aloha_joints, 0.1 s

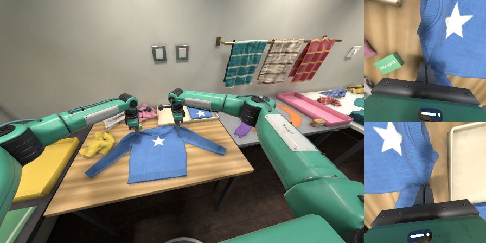R joints 89 20 -96 69 -89 83 -41, 716 -108 835, 1 0 -100, 100 0 1, 3. L joints 88 24 -95 71 90 -84 -42, 712 133 834, 0 -1 -100, -100 0 -1, 4. Torso joints 537. Base. Head -12 38. Camera 141 -18 1340, 76 -16 -62, -21 -98 0
[1.534, 0.414, -1.650, 1.247, 1.566, -1.460, -0.740, 0.03, 1.551, 0.357, -1.677, 1.208, -1.557, 1.450, -0.717, 0.03, 0.537, 0.000, 0.000, 0.000, -0.208, 0.670]

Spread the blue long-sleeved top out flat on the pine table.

[1.570, 0.416, -1.653, 1.254, 1.593, -1.481, -0.737, 0.01, 1.578, 0.364, -1.666, 1.217, -1.541, 1.480, -0.716, 0.01, 0.537, 0.000, 0.000, 0.000, -0.208, 0.670]
